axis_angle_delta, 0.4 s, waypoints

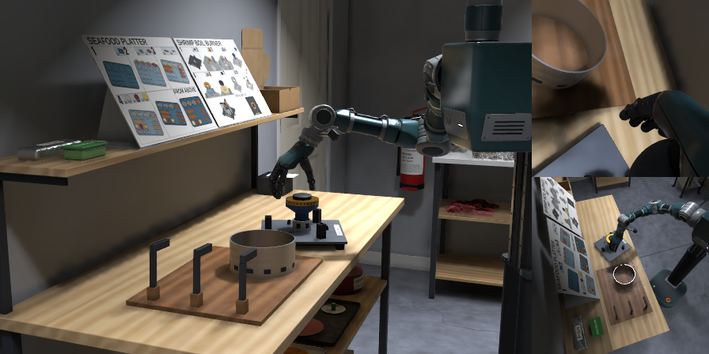R 395 -456 997, -7 -14 -99, 93 34 -12, 94, tips 15 -7 124, 21 102 125, 4 103 125, -12 103 122, -27 100 104. Base. Camera 590 1384 1390, -6 -98 -19, -100 6 0

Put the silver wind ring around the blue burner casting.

position: 2.7 9.2 -0.2; rotation: -0.07 0.22 0.97 29.7; gripper: 5.4; thumb: 0.0 2.4 0.0; index: 0.0 -2.0 0.0; middle: 0.0 -2.0 0.0; ring: 0.0 -2.1 0.0; little: 0.0 -2.0 0.5
base: 0.0 0.0 0.0
